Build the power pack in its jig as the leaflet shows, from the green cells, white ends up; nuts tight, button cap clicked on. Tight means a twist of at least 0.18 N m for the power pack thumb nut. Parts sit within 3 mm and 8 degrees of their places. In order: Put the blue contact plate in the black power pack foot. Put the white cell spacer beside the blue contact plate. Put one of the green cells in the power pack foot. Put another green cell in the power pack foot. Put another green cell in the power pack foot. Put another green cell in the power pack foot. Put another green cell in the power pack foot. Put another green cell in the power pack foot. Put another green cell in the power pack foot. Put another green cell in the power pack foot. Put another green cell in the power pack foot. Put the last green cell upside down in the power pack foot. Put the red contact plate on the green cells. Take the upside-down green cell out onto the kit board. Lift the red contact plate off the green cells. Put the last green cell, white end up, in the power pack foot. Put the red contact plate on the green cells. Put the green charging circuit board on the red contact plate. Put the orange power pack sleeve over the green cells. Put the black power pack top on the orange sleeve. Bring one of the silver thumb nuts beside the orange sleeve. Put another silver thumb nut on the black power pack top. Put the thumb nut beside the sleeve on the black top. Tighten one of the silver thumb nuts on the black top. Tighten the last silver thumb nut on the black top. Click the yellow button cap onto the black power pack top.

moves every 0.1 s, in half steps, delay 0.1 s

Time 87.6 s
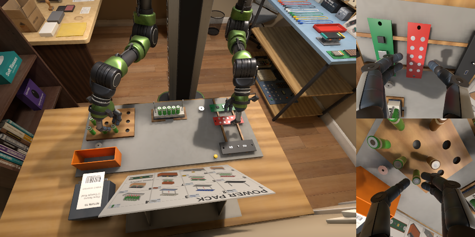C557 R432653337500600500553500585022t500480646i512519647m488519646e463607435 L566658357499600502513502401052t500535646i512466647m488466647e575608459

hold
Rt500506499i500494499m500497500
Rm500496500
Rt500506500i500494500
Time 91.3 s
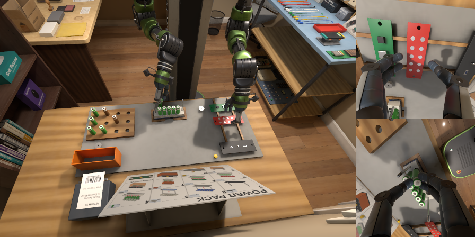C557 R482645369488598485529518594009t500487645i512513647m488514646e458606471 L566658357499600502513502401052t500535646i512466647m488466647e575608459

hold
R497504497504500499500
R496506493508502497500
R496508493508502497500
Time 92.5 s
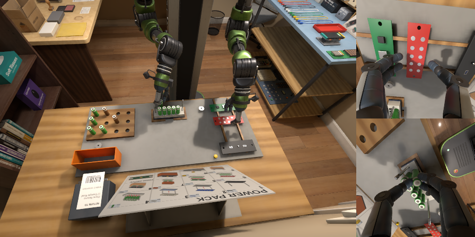C557 R482648368490599490530513595009t500487645i512512646m488514646e459606469 L566658357499600502513502401052t500535646i512466647m488466647e575608459

R487506484520500483500
R489504489516500487500
R494500494510500493500
hold
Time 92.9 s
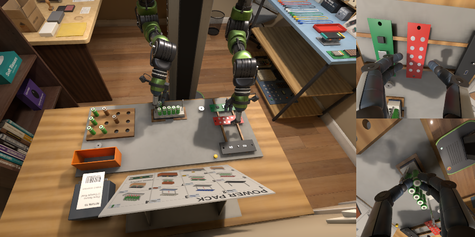C557 R481649367497600499531502595009t500487645i512512646m488514646e463607465 L566658357499600502513502401052t500535646i512466647m488466647e575608459

hold
hold
hold
R499500499503500497500
R497500497506500494500t500503499i500497499m500497499
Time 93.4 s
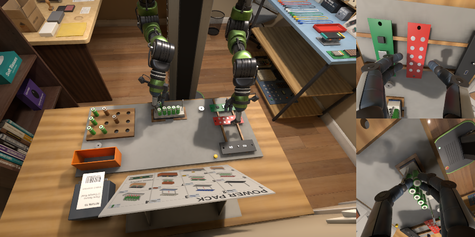C557 R480649366499600502531499595009t500487645i512512646m488514646e463608464 L566658357499600502513502401052t500535646i512466647m488466647e575608459

Rt500501500i500499500m500499500
Rt500499500i500501500m500501500
Rt500497500i500502500m500502500
Rt500496500i500503500m500503500
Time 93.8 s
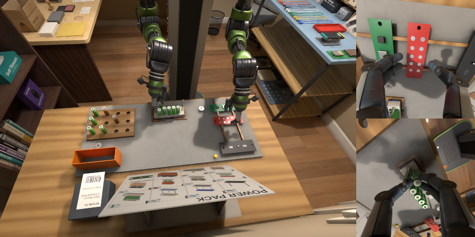C557 R480649366501600504531496595010t500487645i512514647m488515647e464608463 L566658357499600502513502401052t500535646i512466647m488466647e575608459

R500498500
hold
Rt500497501m500499500
R500496503t500498500
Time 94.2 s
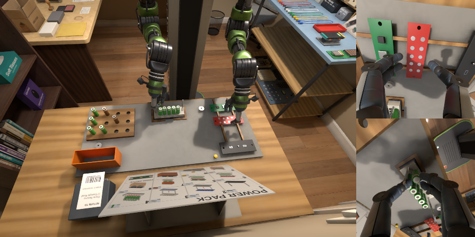C557 R480649366501600504531496595016t500484645i512516647m488518647e464608463 L566658357499600502513502401052t500535646i512466647m488466647e575608459

R500478503
R496456501t500497500i500502500m500501500
R476436490500504500500m500502500
R448428476499508501500i500502500
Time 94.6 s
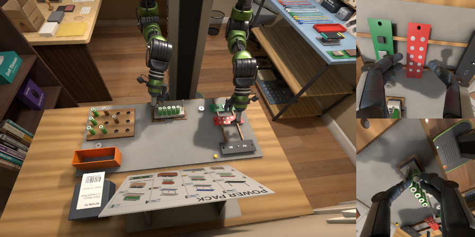C557 R480646366501600504531496595018t500482645i512517647m488517647e464608462 L566658357499600502513502401052t500535646i512466647m488466647e575608459

R414446459499514501500
R390470447499518501500m500501500
R374488440499520501500
R368496437497522503500
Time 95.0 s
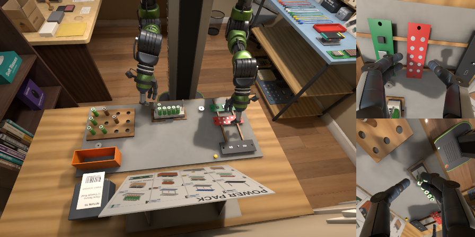C557 R469637360502600503537496593022t500480646i512518647m488519647e466608456 L566658357499600502513502401052t500535646i512466647m488466647e575608459

R365496437497522503500
R365498437496522504500
R364498435496522504500
R365500437496522504500
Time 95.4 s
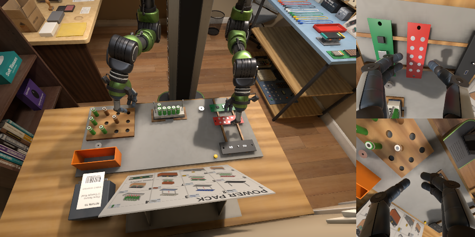C557 R447636349501600502548497588022t500480646i512519647m488519647e466608444 L566658357499600502513502401052t500535646i512466647m488466647e575608459

R371514440497522503500
R382530445497520503500
R415548461497514503500
R449554478497508503500
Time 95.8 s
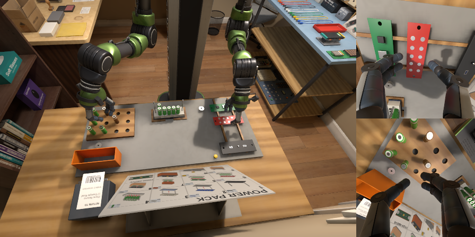C557 R426638339501600501558499581022t500480646i512519647m488519647e461606432 L566658357499600502513502401052t500535646i512466647m488466647e575608459

R480544492
R496526499
hold
R501504501
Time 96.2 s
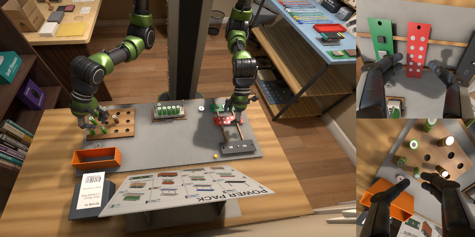C557 R419646335500600500561500579022t500480646i512519647m488519647e459605429 L565658357499600502513502401052t500535646i512466647m488466647e575608459

hold
R501500501
hold
hold
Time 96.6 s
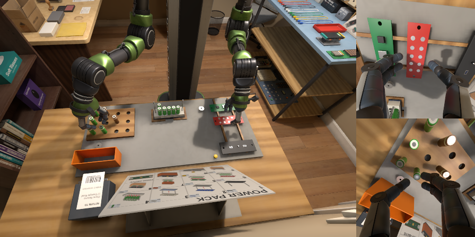C557 R419647335500600500561500579022t500480646i512519647m488519647e459606430 L566658357499600502513502401052t500535646i512466647m488466647e575608459

hold
hold
R503498503
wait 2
R503512503
R503528503500502500500
R503538503
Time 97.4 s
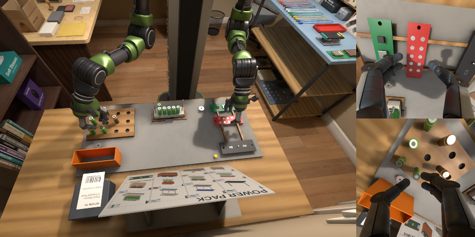C557 R419647335500600500561500579022t500480646i512519647m488519647e459606430 L566658357499600502513502401052t500535646i512466647m488466647e575608459

R501538501
R501526501
hold
hold
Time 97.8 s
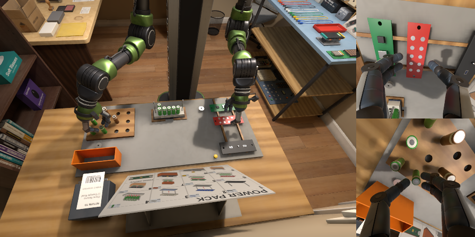C557 R420653335500600500562500579022t500480646i512519647m488519647e459606430 L566658357499600502513502401052t500535646i512466647m488466647e575608459

Rt500504500i500495500m500496500
Rt500505500i500494500m500495500
Rt500505500i500494500m500495500
Rt500505500i500495500m500495500
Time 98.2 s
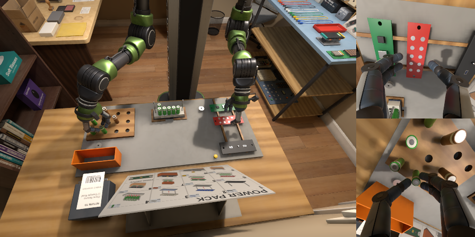C557 R420654335500600500562500579015t500483646i512514647m488516647e459606431 L566658357499600502513502401052t500535646i512466647m488466647e575608459

Rt500501500i500498499m500499500
Rt500503498i500496498m500498499
R500494503t500503498m500499499
R500476503t500505499i500495499m500497499
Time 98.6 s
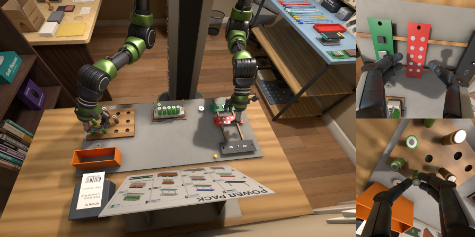C557 R420654335500600500562500579011t500485645i512513647m488513646e459606431 L566658357499600502513502401052t500535646i512466647m488466647e575608459

R500452503
R501416501t500504499
R503386503t500504498i500495498
R511368506499500499500m500497499
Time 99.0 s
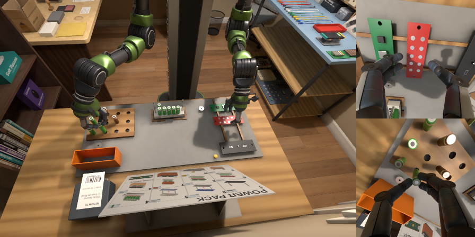C557 R419645335499600500562501579010t500486646i512512647m488513646e459606430 L565658357499600502513502401052t500535646i512466647m488466647e575608459

R526368517t500505498
R557394534497500497500i500495498
R586426552494500497500m500496499
R612462566493500499500
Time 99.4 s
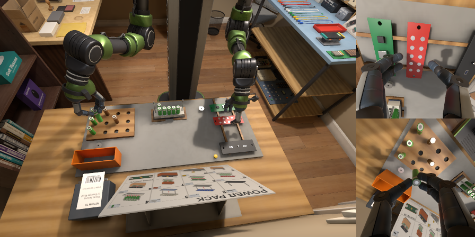C557 R425626338500600498562501579009t500486645i512512647m488513646e459605428 L565658357499600502513502401052t500535646i512466647m488466647e575608459

R625484573490500499500
R628494576490500499500m500497499
R628498576490500499500
R626500575490500499500
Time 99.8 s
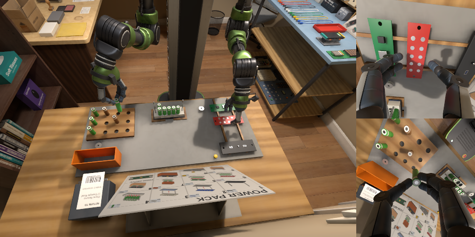C557 R444622349500600492562506579009t500486645i512512647m488512646e465608441 L566658357499600502513502401052t500535646i512466647m488466647e575608459

R628500573492500497500
R628500573490500496500
R628500573490500496500
R625502573489500497500
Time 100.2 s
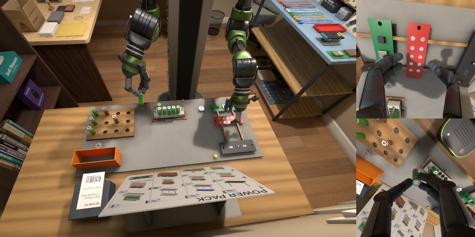C557 R465622361501599487562510578009t500486645i512512647m488512646e466608457 L566658357499600502513502401052t500535646i512466647m488466647e575608459

R619512570490500499500
R591542553
R557576534497498497500
R527598515
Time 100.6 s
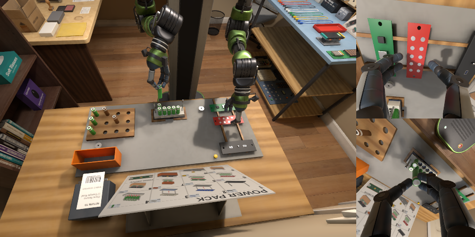C557 R483626371501598481562514577009t500486645i512512647m488512646e460607467 L566658357499600502513502401052t500535646i512466647m488466647e575608459

R511602503
R506586491
R503562483
R501536484
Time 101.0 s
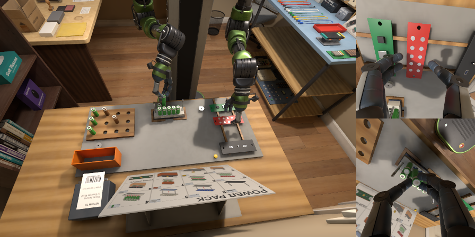C557 R485642371502598481561513578009t500486645i512512647m488512646e457606471 L566658357499600502513502401052t500535646i512466647m488466647e575608459

hold
R501506499
hold
R500500503
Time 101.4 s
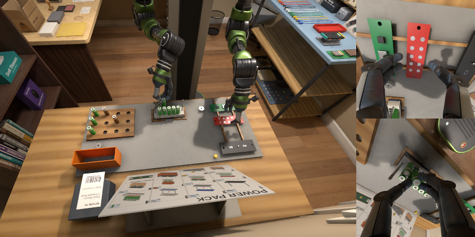C557 R486645370503598481561513578009t500486645i512512647m488512646e458606471 L566658357499600502513502401052t500535646i512466647m488466647e575608459

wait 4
R499500501
hold
hold
hold
R499502499501500499500
R496506496504500496500
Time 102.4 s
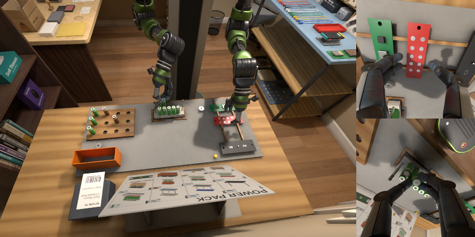C557 R485645370503598481561513578009t500486645i512512647m488512646e458606471 L566658357499600502513502401052t500535646i512466647m488466647e575608459

R497508494
R499508499
R499506504
R499502507
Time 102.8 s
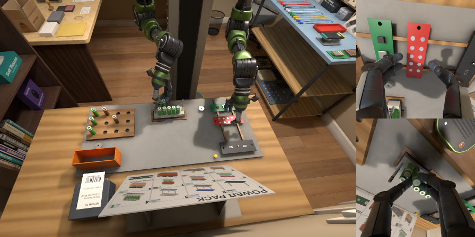C557 R485647369505598483562510578009t500486645i512512647m488512646e459606470 L566658357499600502513502401052t500535646i512466647m488466647e575608459

R499500510
R500500508500500500500
R500502503507500501500
R501504493513500501500
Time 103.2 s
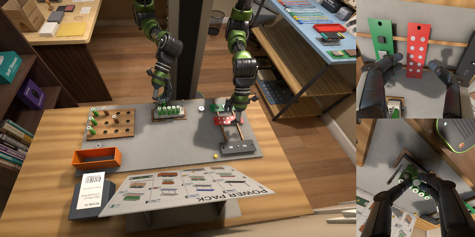C557 R485647370505599483562510578009t500486645i512512647m488512646e458606471 L566658357499600502513502401052t500535646i512466647m488466647e575608459

R501506484523500503500t500503499m500498499
R503506480525500503500
R501504484521500501500
R501502493513500501500
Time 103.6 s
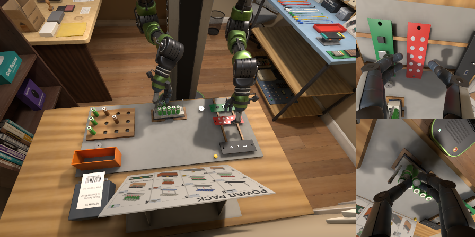C557 R485648368503600493562503579009t500486645i512512647m488513646e462607464 L566658357499600502513502401052t500535646i512466647m488466647e575608458

Rt500504499m500497499
Ri500494498m500496499
hold
hold
R500500500506500500500
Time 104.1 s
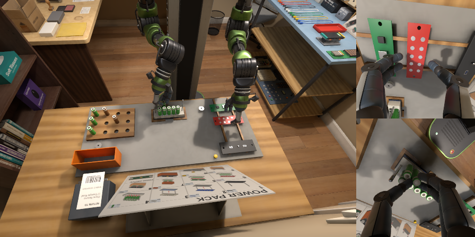C557 R485648367503600498562500579009t500486645i512512647m488513647e463608461 L566658357499600502513502401052t500535646i512466647m488466647e575608459

R500498497508500500500t500503499i500495498m500497499
Rt500501500i500498500m500499500
Rt500499500i500501500m500501500
Rt500498500i500502500m500502500
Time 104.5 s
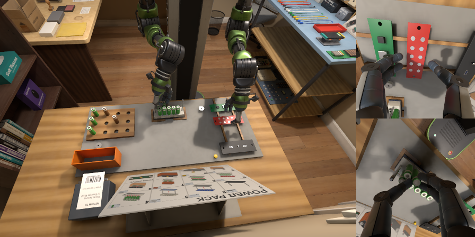C557 R485648366502600502562497579009t500486645i512512647m488513647e464608458 L566658357499600502513502401052t500535646i512466647m488466647e575608459

Rt500497500i500503500m500503500
hold
Rt500498500
hold
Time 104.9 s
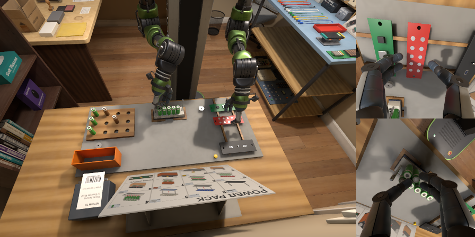C557 R485648367503600502562497579015t500484645i512515647m488516647e464608458 L566658357499600502513502401052t500535646i512466647m488466647e575608459

R500496500
R500480500t500499500
R497460500t500497500i500504500m500503500
R477442500500502500500t500498500i500504499
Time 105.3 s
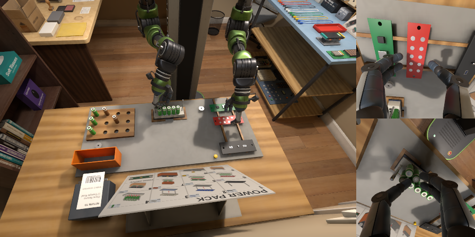C557 R485647366503600502562497579016t500483645i512516648m488516647e464608458 L566658357499600502513502401052t500535646i512466647m488466647e575608459

R453434499i500503499
R418448495499506501500
R391470493499508501500
R373488492500510503500t500499501
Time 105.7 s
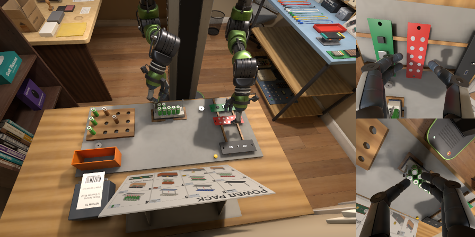C557 R481639366503600502562497578021t500481645i512519647m488519647e465608457 L566658357499600502513502401052t500535646i512466647m488466647e575608459

R367496492500510503500
R366498491499510504500
R366498491497510503500
R364498489497510503500
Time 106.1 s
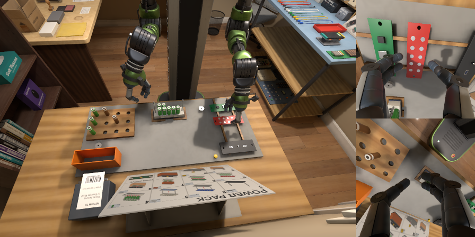C557 R458636364502600502567497574022t500480646i512519647m488519647e467608457 L566658357499600502513502401052t500535646i512466647m488466647e575608459

R363498491497510503500
R363498491499510504500
R363498491499510504500
R364498489499510504500
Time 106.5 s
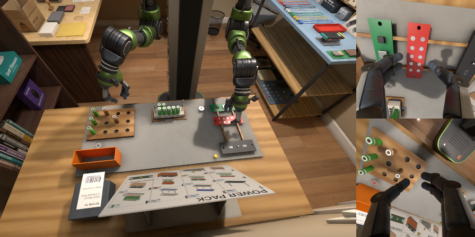C557 R436636362502600501571498570022t500480646i512519647m488519647e467608453 L566658357499600502513502401052t500535646i512466647m488466647e575608459

R366502491499510504500
R374518491499510504500
R388536493
R422550496499506501500
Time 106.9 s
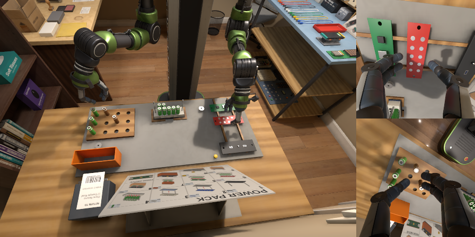C557 R414637360500600500575500566022t500480646i512519647m488519647e463608445 L566658357499600502513502401052t500535646i512466647m488466647e575608459

R456552499
R483538500
R496522501
hold
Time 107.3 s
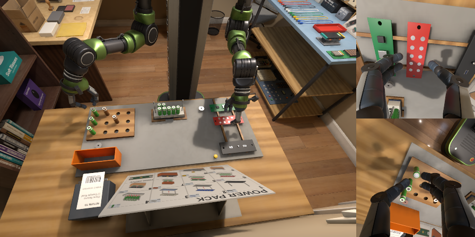C557 R403645359500600500576500564022t500480646i512519647m488519647e461608442 L565658357499600502513502401052t500535646i512466647m488466647e575608459

hold
R501500501
hold
hold
R504516501
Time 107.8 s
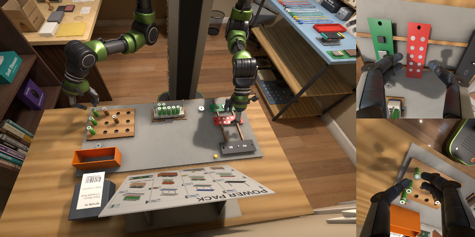C557 R403646359500600500577500564022t500480646i512519647m488519647e461608442 L565658357499600502513502401052t500535646i512466647m488466647e575608459

R507532501
R507542501500498500500
R504538501
R501526501
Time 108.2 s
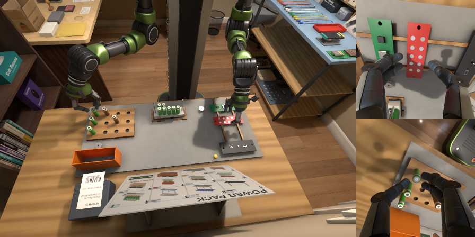C557 R404650359500600500576500565022t500480646i512519647m488519647e462608443 L566658357499600502513502401052t500535646i512466647m488466647e575608459

R501514501
hold
Rt500505500i500496500m500495500
Rt500506500i500495500m500494500
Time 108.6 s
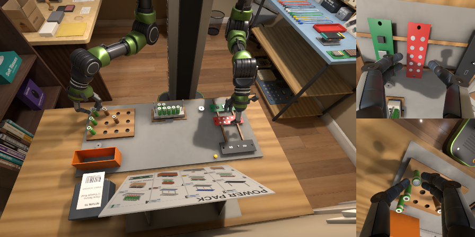C557 R404654358500600500576500565022t500480646i512519647m488519647e462608443 L566658357499600502513502401052t500535646i512466647m488466647e575608459

Rt500506500i500495500m500494500
Rt500506500i500495500m500494500
Ri500495500
Rt500503498i500498499m500497498
Rt500506497i500497498m500495497
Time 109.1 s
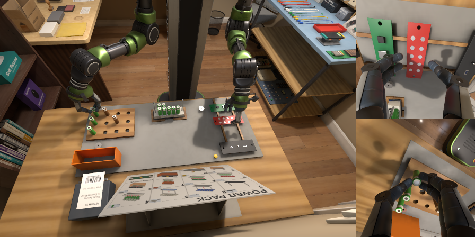C557 R404654358500600500576500565011t500486646i512514647m488513647e462608444 L566658357499600502513502401052t500535646i512466647m488466647e575608459

hold
R500494503t500507498i500496499
R500476503m500495499
R500452503
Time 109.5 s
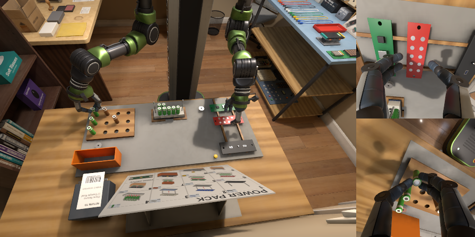C557 R404654358500600500576500565009t500487645i512514646m488513646e462608444 L565658357499600502513502401052t500535646i512466647m488466647e575608459

R501416501
R504386501t500505498i500494498m500494498
R514366503
R530366507500498500500
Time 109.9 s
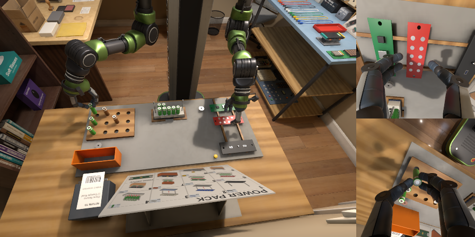C557 R404643359500600500576501565009t500487646i512514647m488513647e461608442 L565658357499600502513502401052t500535646i512466647m488466647e575608459

R565394514497496500500
R599428519494494500500
R627464525493492499500
R640484526493490499500
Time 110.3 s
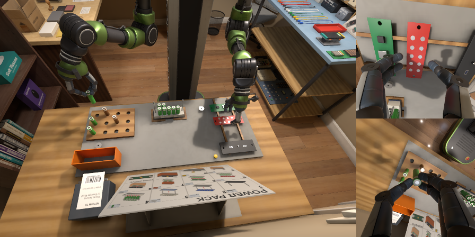C557 R412625360499600498575502566009t500487646i512514647m488512647e462608441 L565658357499600502513502401052t500535646i512466647m488466647e575608459

R644494528492490497500
R644498528490490499500
R643500526490490499500
R643500526490490499500
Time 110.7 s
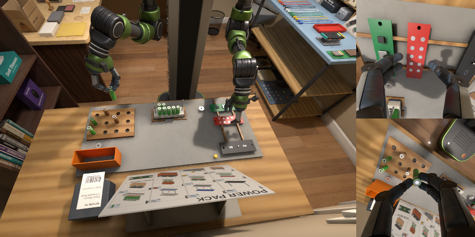C557 R435623364499600493571505570009t500487646i512514647m488512647e467608454 L566658357499600502513502401052t500535646i512466647m488466647e575608459

R643500526492490497500
R644502528492490497500
R644502528492490497500
R644502528490488499500
